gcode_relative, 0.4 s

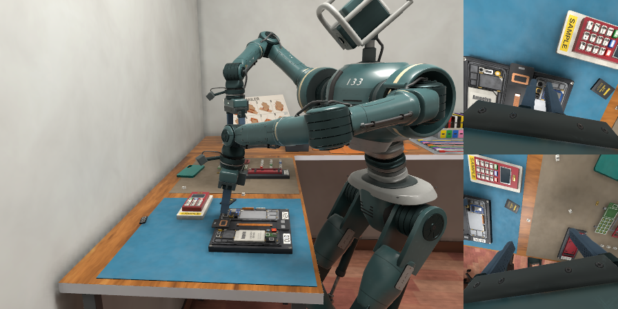R 362 -263 210, 1 0 -100, 0 -100 0, 110. L 490 -4 50, 16 -8 -98, -42 -91 1, 18. Base. Camera 756 898 429, -30 -92 -23, -95 32 -4

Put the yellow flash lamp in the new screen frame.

T2 G91 G1 X7.2 Y13.9 Z7.5 A0.4 B0.4 C17.6 S15.1
